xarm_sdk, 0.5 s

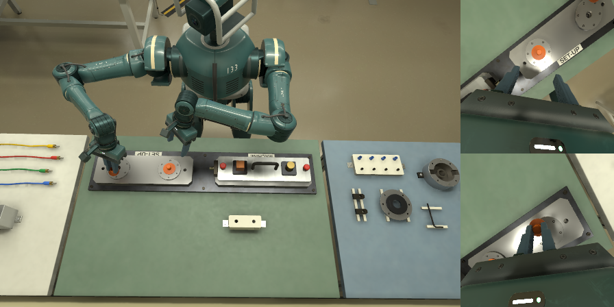R 428 -369 116, 31 -11 -95, -36 -93 0, 16. L 361 -131 176, 22 -25 -94, -75 -66 0, 69. Base. Camera 826 33 1099, -43 3 -90, 0 100 3
right.set_servo_cartesian([427.6, -369.4, 116.1, -179.7, -19.0, -21.2])
right.set_gripper_position(126)
left.set_servo_cartesian([361.4, -131.4, 176.5, -179.8, -19.6, -49.0])
left.set_gripper_position(536)
base.move(0.0, 0.0, 0.0)

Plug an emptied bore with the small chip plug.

right.set_servo_cartesian([395.3, -375.0, 97.0, -179.6, -18.5, -22.8])
right.set_gripper_position(0)
left.set_servo_cartesian([341.9, -108.0, 201.0, -179.8, -19.8, -49.0])
base.move(0.2, 0.2, 0.0)
